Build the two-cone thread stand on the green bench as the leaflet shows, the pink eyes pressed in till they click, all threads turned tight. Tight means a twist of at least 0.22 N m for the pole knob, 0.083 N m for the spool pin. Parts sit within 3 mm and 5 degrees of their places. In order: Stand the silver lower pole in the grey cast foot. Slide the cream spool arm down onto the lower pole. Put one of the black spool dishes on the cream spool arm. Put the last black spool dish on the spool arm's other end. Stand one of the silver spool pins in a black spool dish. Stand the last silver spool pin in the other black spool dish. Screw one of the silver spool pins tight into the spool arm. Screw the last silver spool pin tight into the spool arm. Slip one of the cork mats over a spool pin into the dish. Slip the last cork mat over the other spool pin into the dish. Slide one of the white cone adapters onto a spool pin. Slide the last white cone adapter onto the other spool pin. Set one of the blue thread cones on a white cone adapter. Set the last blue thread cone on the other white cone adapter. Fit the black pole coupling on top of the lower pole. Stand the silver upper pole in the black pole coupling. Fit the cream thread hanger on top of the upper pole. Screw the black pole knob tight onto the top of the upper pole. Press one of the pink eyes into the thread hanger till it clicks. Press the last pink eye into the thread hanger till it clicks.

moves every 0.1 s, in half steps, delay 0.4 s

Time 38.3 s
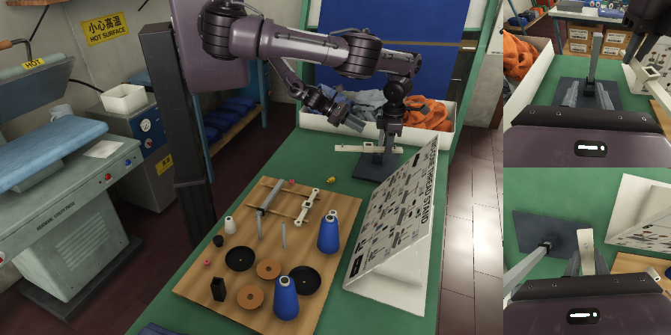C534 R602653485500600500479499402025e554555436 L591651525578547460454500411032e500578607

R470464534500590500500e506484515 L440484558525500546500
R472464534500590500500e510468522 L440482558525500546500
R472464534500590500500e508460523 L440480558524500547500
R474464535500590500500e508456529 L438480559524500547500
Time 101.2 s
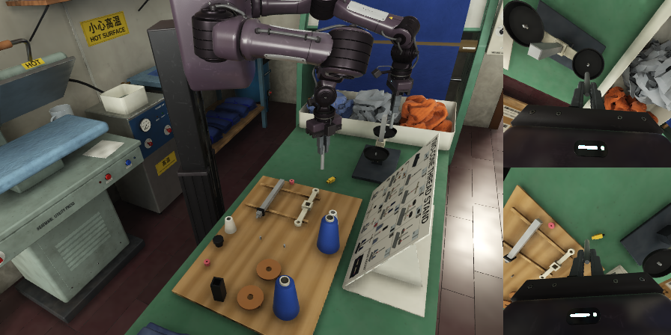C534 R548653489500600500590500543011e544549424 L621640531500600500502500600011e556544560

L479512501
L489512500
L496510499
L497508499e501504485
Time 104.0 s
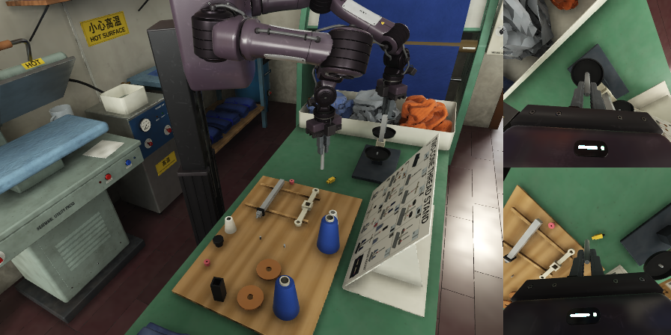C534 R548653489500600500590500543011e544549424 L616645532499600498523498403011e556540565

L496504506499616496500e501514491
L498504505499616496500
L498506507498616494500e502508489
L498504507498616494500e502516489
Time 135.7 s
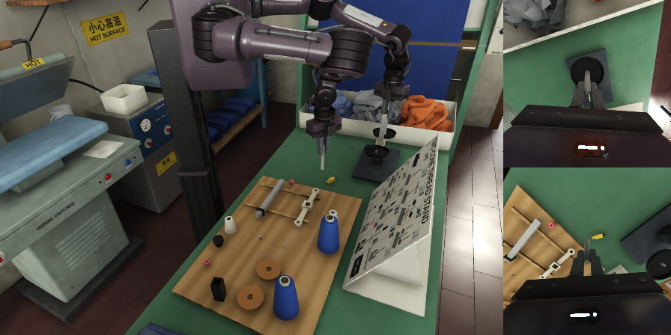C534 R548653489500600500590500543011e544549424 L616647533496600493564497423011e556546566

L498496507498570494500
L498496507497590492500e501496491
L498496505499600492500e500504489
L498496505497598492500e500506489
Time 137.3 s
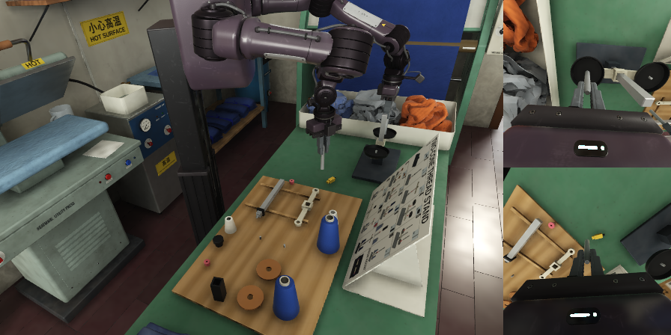C534 R548653489500600500590500543011e544549424 L616647534496600493450492414011e556543566

L496498501499518498500
hold
hold
L496498499500502500524
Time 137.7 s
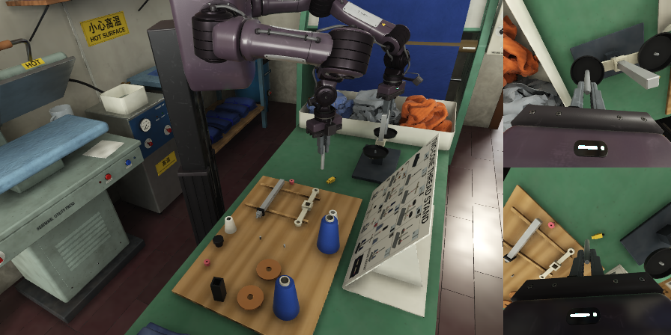C534 R549653489500600500590500543011e544549424 L616647534496600494421493439012e556543566

hold
hold
hold
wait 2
R504492499 L496496499
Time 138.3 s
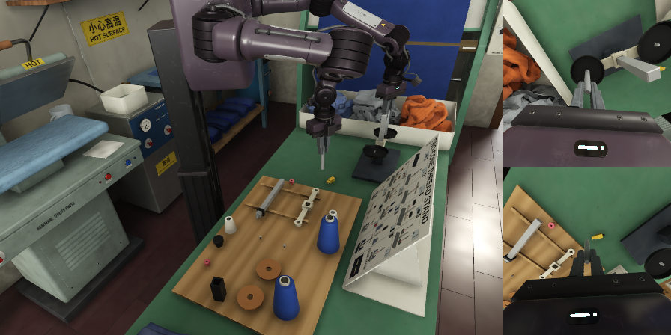C534 R548653489500600500590500543011e544549424 L617647534497600494416494446011e556543566

R534464488 L496486499
R568432477 L492474503
R584418473 L478458515
R587420475 L458450530
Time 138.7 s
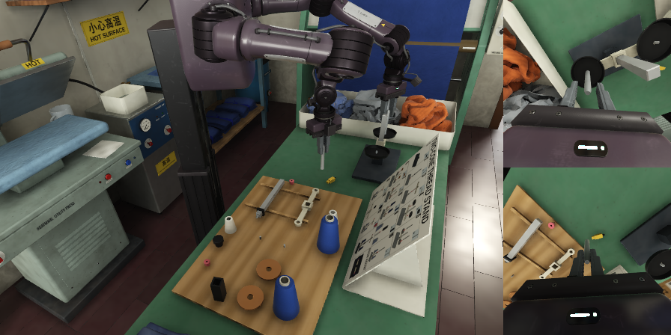C534 R548653489500600500590500543011e544549424 L617647534496600494416494446035e556543566

R593436485e505450513 L430470553
R602454499e513452542 L406496569
R607488518e521484569 L393510567502500499500
R605518530e523518587 L387512557504500499500
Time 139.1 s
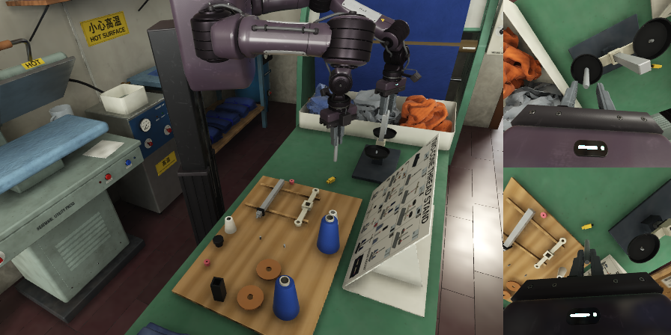C534 R561641485500600501590499543011e544541420 L615642535496600494416494446035e556538570

R583530529499498498500e519526587 L384506538504500499500
R558530524499498498500 L382504520506500498500
R533522515 L394500502506500498500
R515514507 L415500495506500498500e480520527
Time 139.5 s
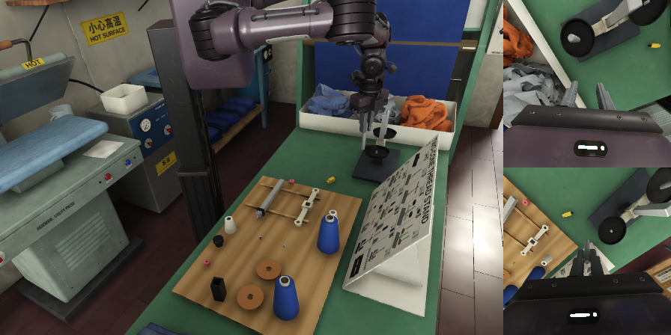C534 R584632485500600500590500543011e546533428 L596639548497600495416495446035e548532594

R507506502 L447498496e488522515
R502504499 L471500498503500501500e495512508
L489500498
hold
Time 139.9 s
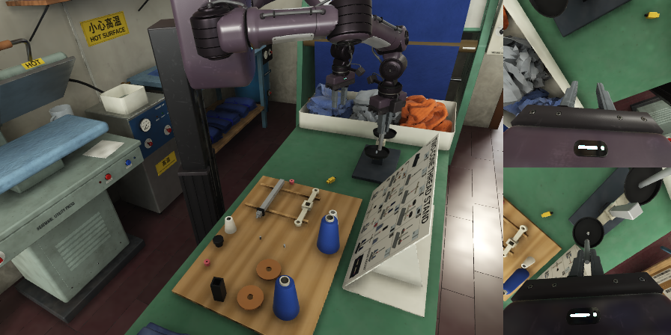C534 R598638491500600500590501544011e549538443 L573640554500600498416499446035e539531608

hold
hold
hold
hold
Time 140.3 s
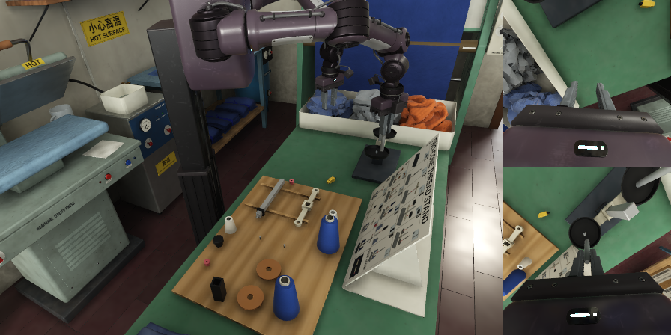C534 R600639491500600500590500544011e549539445 L565640554500600500416500446035e536534611

hold
R496498495
hold
L497498497
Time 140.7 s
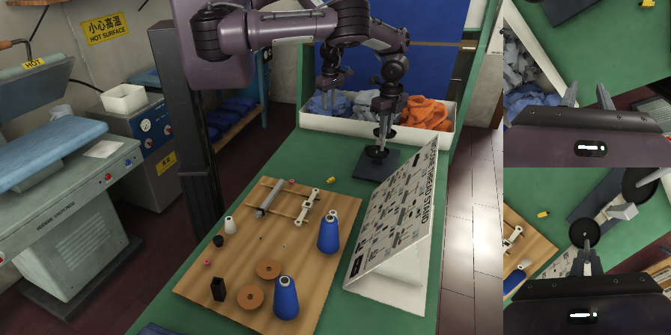C534 R600639491500600500590500544011e549539445 L565640554500600500416500446035e536534611

hold
hold
R486498509
R480500520
R483506517
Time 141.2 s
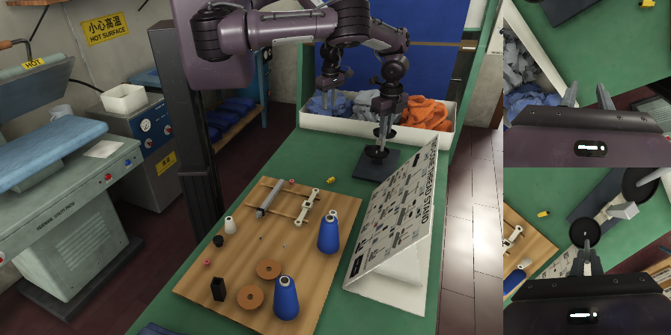C534 R600639491500600500590500544011e549539444 L565640554500600500416500446035e536534611

R489510506
R494512500
R497510497
R496510495
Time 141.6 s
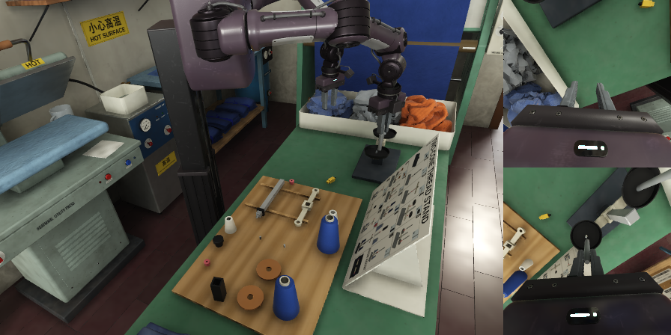C534 R598639493500600500590500544011e549539445 L565640553500600500416500446035e536534611

R496510495
R495510493
R496510495
R495508493
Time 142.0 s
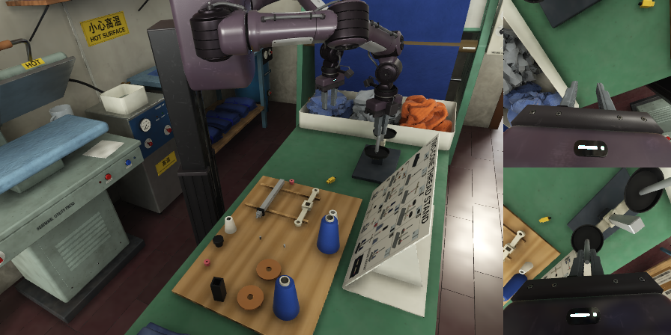C534 R597642494500600500590500544011e549541446 L565640553500600500416500446035e536534611

hold
hold
hold
R495504498496522501500
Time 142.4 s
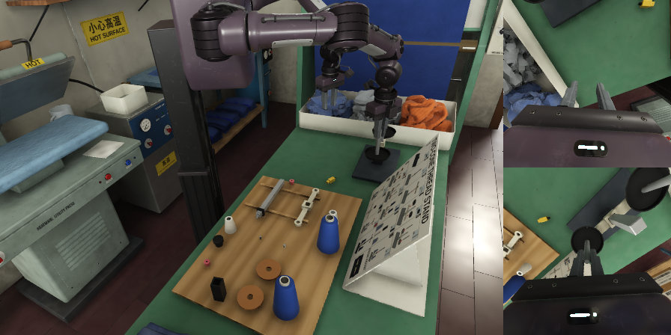C534 R597644494500600501590499543011e549542445 L565640553500600500416500446035e536534611

R495504498498548501500
R495504498498578501500
R497504497498600501500
R497504497498610501500
